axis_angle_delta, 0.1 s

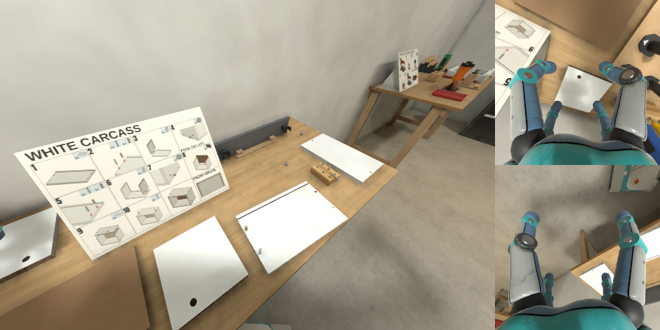R 337 -563 263, 1 0 -100, 71 70 0, 126, tips 0 -73 123, 73 0 123, 0 73 123, -73 0 123. L 267 512 186, 0 0 -100, -96 -29 0, 82, tips 0 48 123, 48 0 123, 0 -48 123, -47 0 123. Base. Head 2 42. Camera 159 3 481, 74 3 -67, 3 -100 0

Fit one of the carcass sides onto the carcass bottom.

right position: 0.0 0.0 0.0; thumb: 0.0 -0.1 0.0; index: 0.1 0.0 0.0; middle: 0.0 0.0 0.0; ring: 0.0 0.0 0.0
left position: 0.2 0.1 -0.4; rotation: 0.48 0.18 -0.86 0.1; gripper: 8.3; thumb: 0.0 0.0 0.0; index: 0.0 0.0 0.0; middle: 0.0 0.0 0.0; ring: 0.0 0.0 0.0
base: 0.0 0.0 0.0
